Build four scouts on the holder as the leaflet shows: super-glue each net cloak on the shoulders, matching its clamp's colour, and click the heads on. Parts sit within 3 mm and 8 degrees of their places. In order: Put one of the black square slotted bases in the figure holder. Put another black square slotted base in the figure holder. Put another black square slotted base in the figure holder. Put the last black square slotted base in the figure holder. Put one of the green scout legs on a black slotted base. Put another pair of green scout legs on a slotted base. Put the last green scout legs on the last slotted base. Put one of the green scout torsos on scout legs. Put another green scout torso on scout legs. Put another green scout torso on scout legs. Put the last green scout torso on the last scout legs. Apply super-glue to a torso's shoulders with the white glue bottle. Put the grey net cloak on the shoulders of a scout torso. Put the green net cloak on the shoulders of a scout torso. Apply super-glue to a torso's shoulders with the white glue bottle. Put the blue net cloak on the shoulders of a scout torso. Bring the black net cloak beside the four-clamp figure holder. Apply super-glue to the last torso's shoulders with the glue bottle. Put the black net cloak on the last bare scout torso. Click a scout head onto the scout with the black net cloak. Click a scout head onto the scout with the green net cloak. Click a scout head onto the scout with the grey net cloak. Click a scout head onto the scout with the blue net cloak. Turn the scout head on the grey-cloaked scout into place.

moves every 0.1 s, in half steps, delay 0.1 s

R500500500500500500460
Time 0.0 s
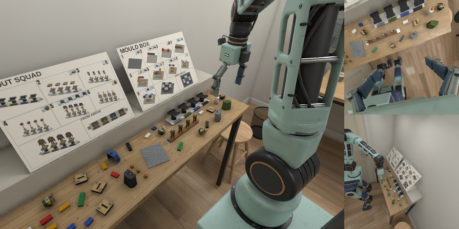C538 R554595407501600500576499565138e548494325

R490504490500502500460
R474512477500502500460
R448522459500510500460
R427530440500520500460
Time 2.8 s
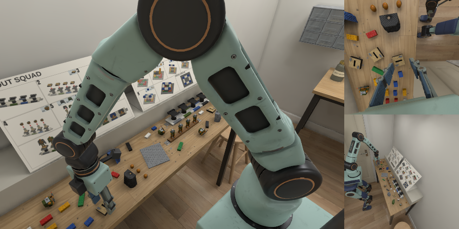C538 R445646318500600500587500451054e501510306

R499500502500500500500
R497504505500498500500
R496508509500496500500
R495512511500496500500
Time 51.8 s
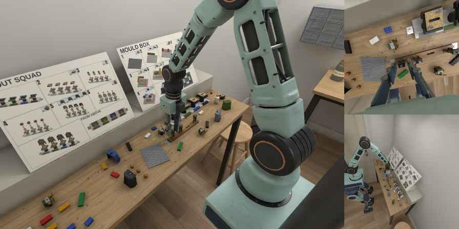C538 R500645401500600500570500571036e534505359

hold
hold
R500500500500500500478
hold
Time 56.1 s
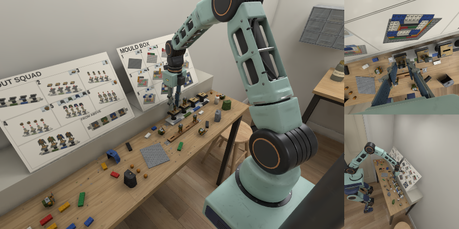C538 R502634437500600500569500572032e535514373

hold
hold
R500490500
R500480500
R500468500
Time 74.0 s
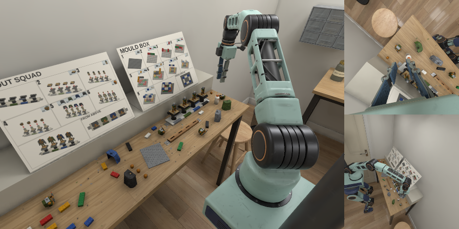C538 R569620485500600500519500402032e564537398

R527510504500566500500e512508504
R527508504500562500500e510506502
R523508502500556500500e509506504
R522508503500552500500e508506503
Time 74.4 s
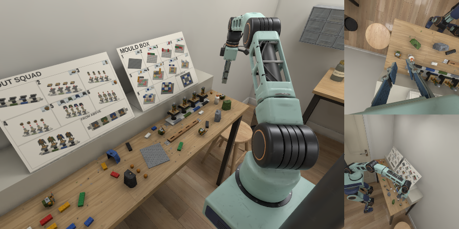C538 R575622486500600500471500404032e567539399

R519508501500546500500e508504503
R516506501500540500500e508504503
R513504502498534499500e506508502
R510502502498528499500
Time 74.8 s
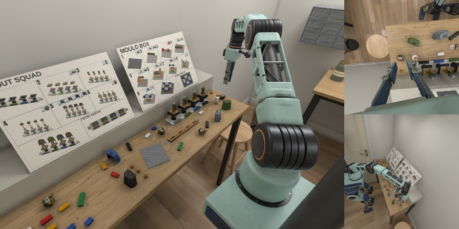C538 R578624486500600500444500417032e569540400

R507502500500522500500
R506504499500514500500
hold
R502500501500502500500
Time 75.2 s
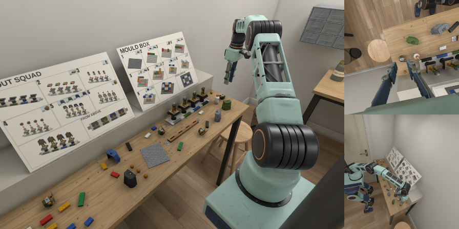C538 R580624486500600500430500428032e569541400

hold
R501500498
hold
R499504502500500500518
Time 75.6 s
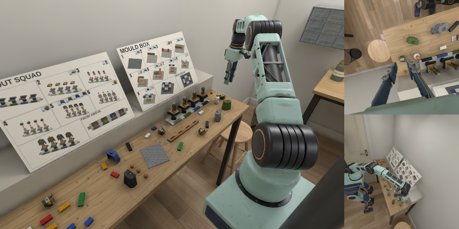C538 R580624486500600500430500428032e569541400

R494516505
R489534509
R485552514
R487560515
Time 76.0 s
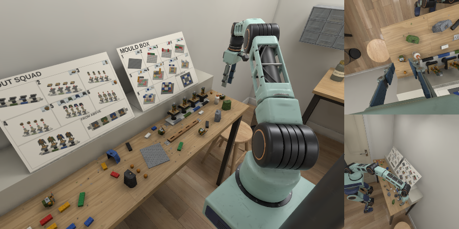C538 R579629488500600500430500428050e569544401

R490552510
R494536505
R496516502
hold
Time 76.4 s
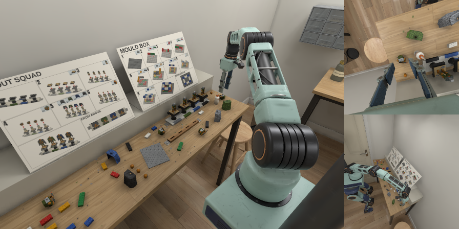C538 R577639490500600500430500428050e568551404

hold
hold
R500514503
R502530504500498500500
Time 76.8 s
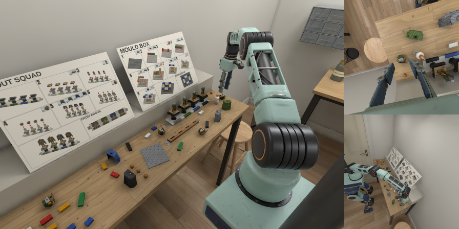C538 R577639490500600500430500428050e568551404

R502544504
R502546501
R500538500
R500528500
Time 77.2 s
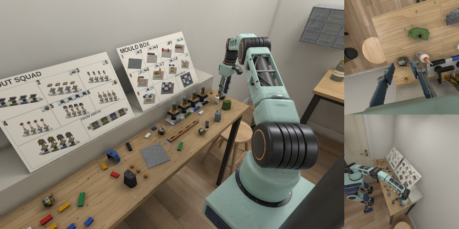C538 R577648490500600500431500428050e568555406

R500516500
R500508500
hold
R500500500500500500477
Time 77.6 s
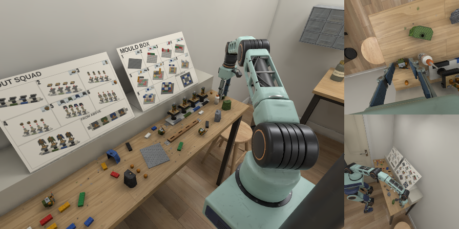C538 R577651490500600500431500428050e568557407

hold
hold
hold
hold
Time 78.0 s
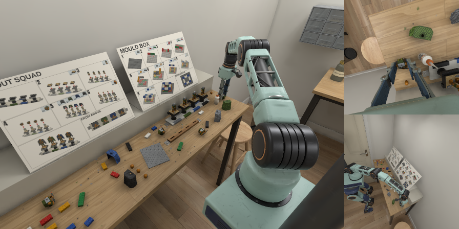C538 R577651490500600500431500428035e568557407

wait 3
R500492500
R500482500
R498470499
R494460498
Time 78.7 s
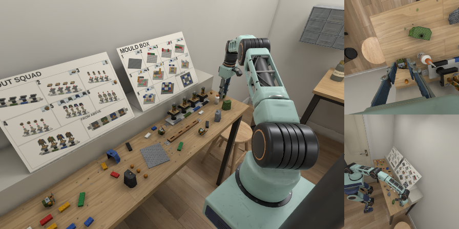C538 R577649490500600500431500428035e568556406

R486450495
R480446493500496500500
R479450492500480500500
R480462491500462500500
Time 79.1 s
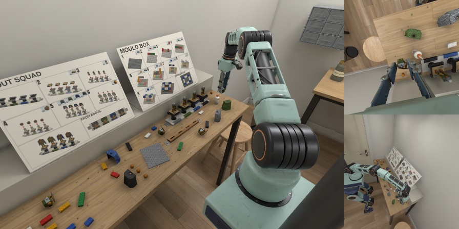C538 R574638489500600500433500426035e566550404

R480472491500444500500e505476489
R481478492500430500500
R482480495500426500500
R480482493500426500500
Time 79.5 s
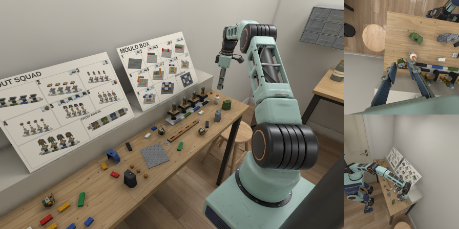C538 R570632488500600500472500404035e567544402

R479480492500426500500
R479480492502426501500
R479484492502426501500
R479484492500426500500
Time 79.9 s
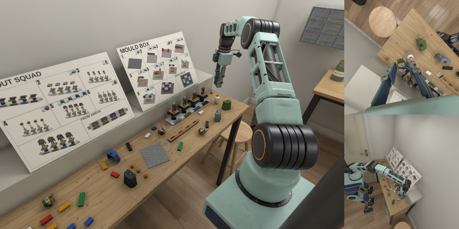C538 R565628486500600500528500404035e567541400

R479484492500426500500
R479486492500428500500
R480486491500428500500
R477484491500424500500
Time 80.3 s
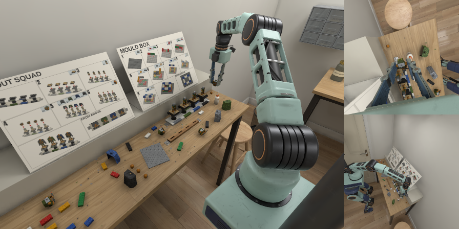C538 R560625485500600500575500433035e567538399

R477484491500426500500
R475486490500426500500e509490494
R475486490500426500500e509492494
R477486491502424501500
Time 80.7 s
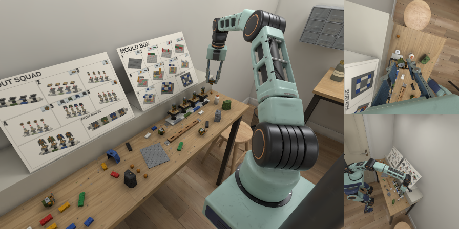C538 R555622483500600500599500484035e567536397

R476488493502426501500
R476488493500426500500
R475488490500424500500
R475490490500428500500
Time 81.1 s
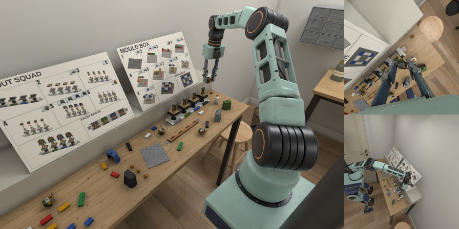C538 R550619481500600500592500539035e568534396

R475496490500442500500
R477502491500460500500
R488504496500480500500
R496500499
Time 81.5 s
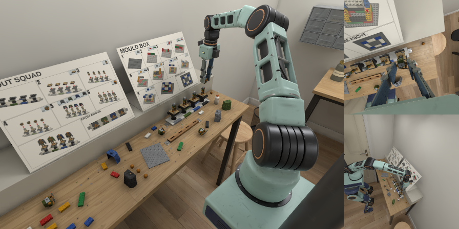C538 R545618479500600500571500571035e568533395

hold
R500500500500500500500
R500502500
R500514500
R498526499500498500500
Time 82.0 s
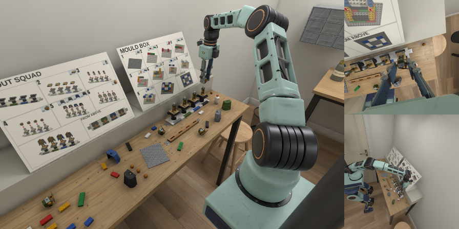C538 R544619479500600500570500572035e568533396

R500526500
R500520500
R500514500
R500512500
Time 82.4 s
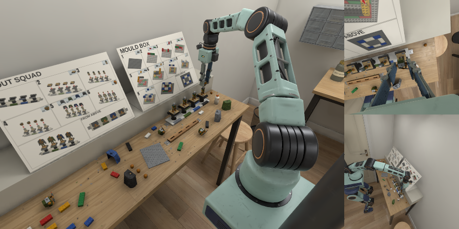C538 R544624479500600500569500572035e568534396

R500512500
R500514500
hold
hold
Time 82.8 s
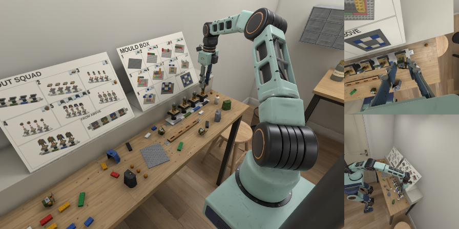C538 R544626479500600500569500572035e568535397

R500504500
R500504500500500500510
hold
hold
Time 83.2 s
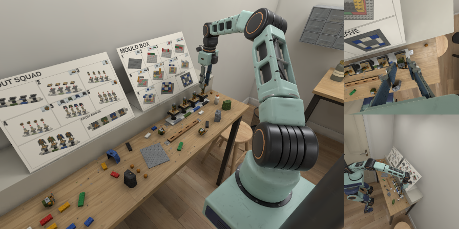C538 R544626479500600501569499572036e568535397

hold
hold
hold
R500488500
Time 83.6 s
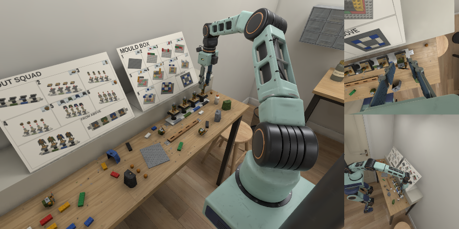C538 R544627479500600500569500572045e568535397

R500476500
R500462500
R499456494500500500505e506486492
R497468476
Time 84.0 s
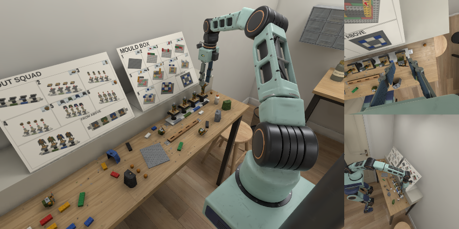C538 R544621479500600501569499572045e568534396

R495484451
R492506421
R488522399
R489532390
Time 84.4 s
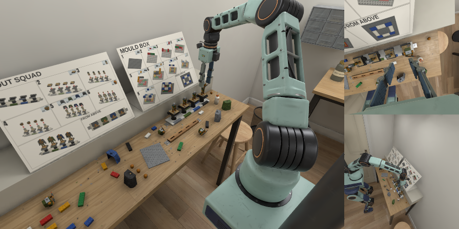C538 R543619466500600501569499572050e571524389

R489532390
R489532390
R489532390
R487534389
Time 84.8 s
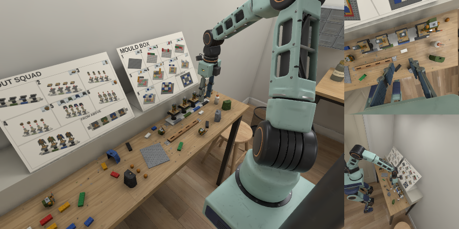C538 R540626442500600502569499572050e571511375

R487536389496502499500
R489536393
R491536401
R491534428e496492485
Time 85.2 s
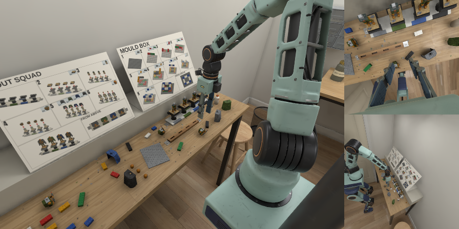C538 R538633421500600501570499572050e569503364

R495532458
R498522482
hold
hold
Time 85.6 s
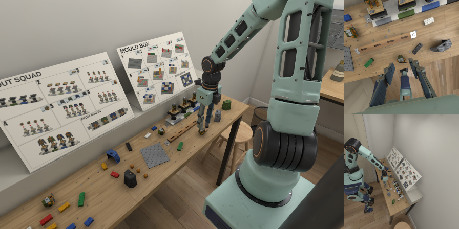C538 R536640410500600500570500572050e568502362

R502500501500500500500
hold
R500502500
R498514499500494500500
R497528498500490500500
R497540498
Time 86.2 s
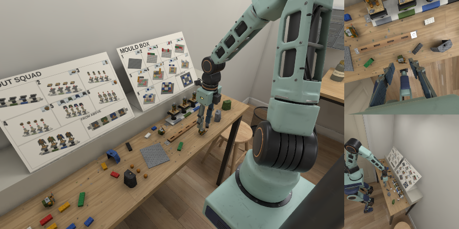C538 R537641410500600500568500573050e568503364

R498544499
R500538500
R500528500
R500516500
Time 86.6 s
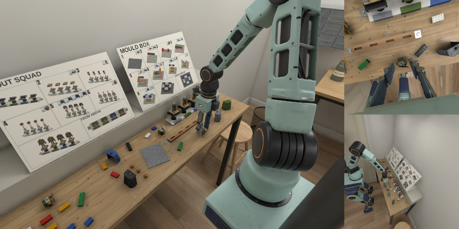C538 R536649410500600500566500575050e566507370

R502508501
hold
hold
R500500500500500500477
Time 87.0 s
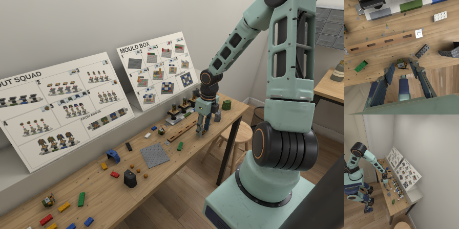C538 R536652410500600500566500575050e566508372

hold
hold
hold
hold
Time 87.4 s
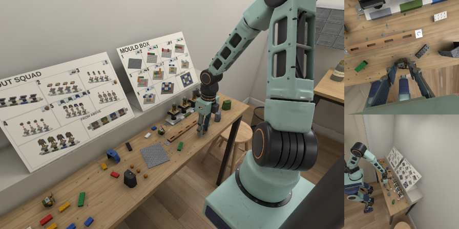C538 R536652410500600500566500575036e566508372

hold
hold
R500498500500500500490
hold
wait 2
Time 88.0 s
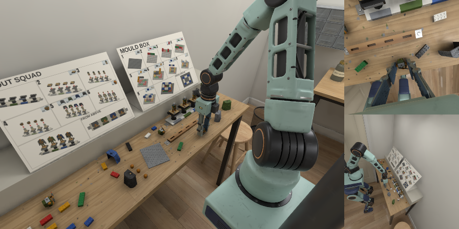C538 R536652410500600500566500575035e566508372

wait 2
R498492499
R498482503
R491466516
R482452536
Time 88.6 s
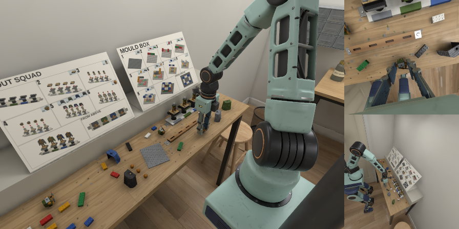C538 R536650410500600500566500575035e566507370

R469438562
R459428583500502500500
R452424593e497516522
R453426596500502500500
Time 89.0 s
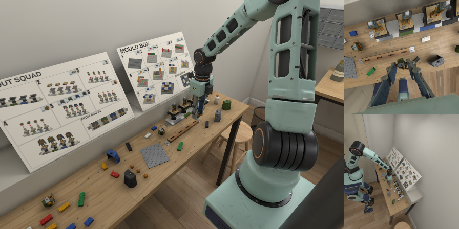C538 R529634425500600500567500574035e566507370

R453430596
R453438592
R463460574
R476484552502502501500
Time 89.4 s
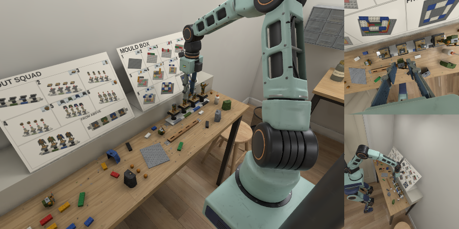C538 R519620445500600499568500574035e563513378

R488496528
hold
hold
R500500500
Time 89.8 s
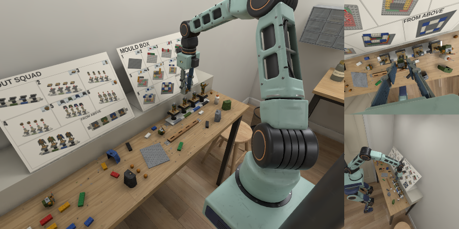C538 R517619450500600500568500573035e561516382

R500502500
R500512500
R500524500
R499524502
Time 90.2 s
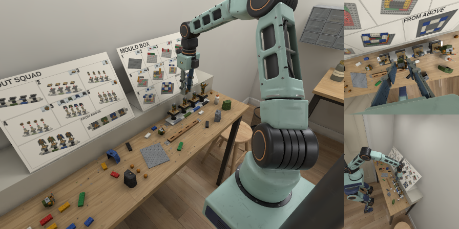C538 R517621450500600500568500573035e560516382

R499518502
R500514500
R501514498
R500512500
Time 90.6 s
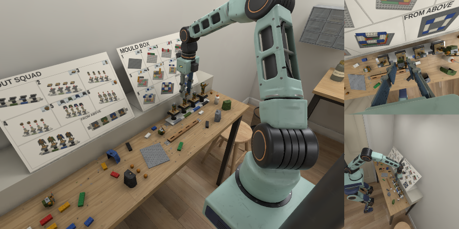C538 R516625450500600500568500573035e560518383

R500512500
R500510500
R500504500
hold
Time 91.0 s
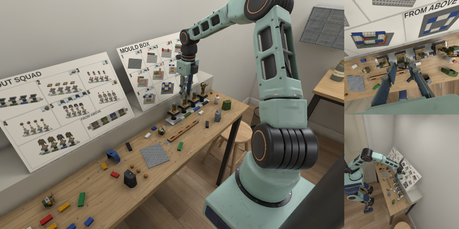C538 R516627450500600500568500573035e560519384

hold
R500502500500500500510
hold
hold
hold
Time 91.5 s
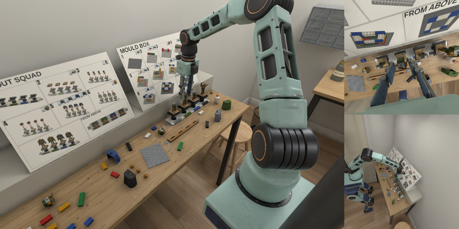C538 R516627450500600500568500573044e560519384

hold
hold
R500488500
R500476500
R500462500
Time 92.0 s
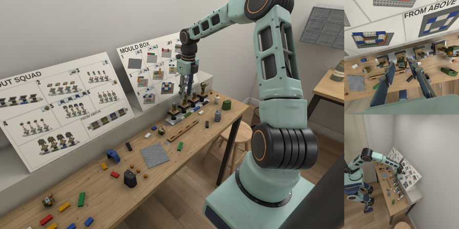C538 R516625450500600500568500573045e560518384

R498456496500498500505
R477462474500494500500
R449478447498490499500e489480478
R429496426498480499500
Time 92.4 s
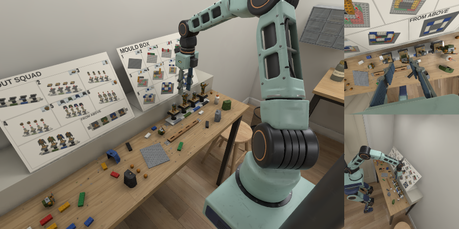C538 R515618448500600500567500574050e560515380

R419510414500472500500
R416514410500468500500
R413514408500466500500
R415514409500466500500
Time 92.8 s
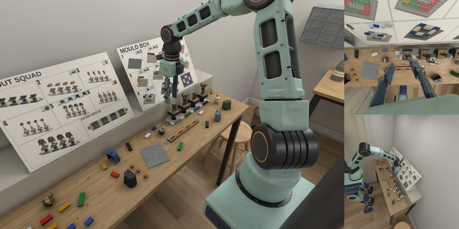C538 R495619428500600500549500587050e554511375

R416514410500466500500e469500493
R415514409499466502500
R418514411497466500500
R415514409498466499500
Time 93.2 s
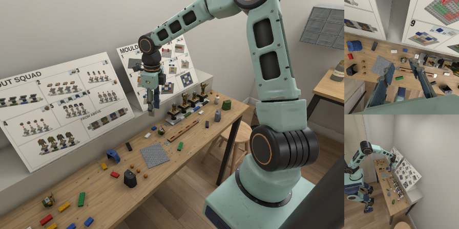C538 R477622409500600500525500597050e546510372

R415514409500466500500
R416514410499466502500
R416514410499466502500
R417514413499468502500e442526499
